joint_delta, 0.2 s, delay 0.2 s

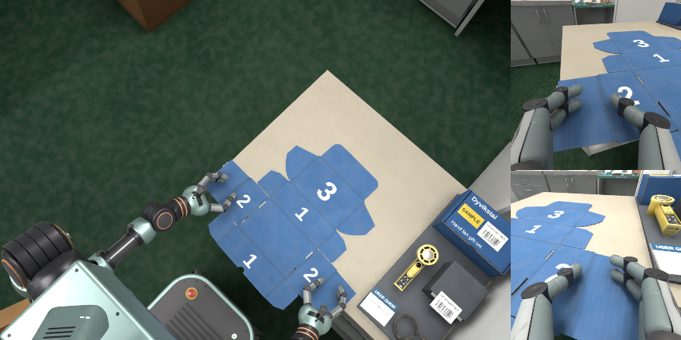R joints -26 6 103 41 -17 48, 459 -221 843, 87 19 -45, 23 -97 4, 40, tips 0 -29 145, 12 28 147, -12 29 146. L joints -24 1 102 43 -21 41, 468 190 843, 86 -24 -46, -28 -96 -4, 40, tips 0 29 146, 12 -28 147, -12 -29 147. Torso joints 801. Base. Camera 267 -115 2234, 21 19 -96, 69 -73 0

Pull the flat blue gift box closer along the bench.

R511517488555476460499t500500500i500500500m500497500 L472484514457514543499t500500500i500500500m500501500
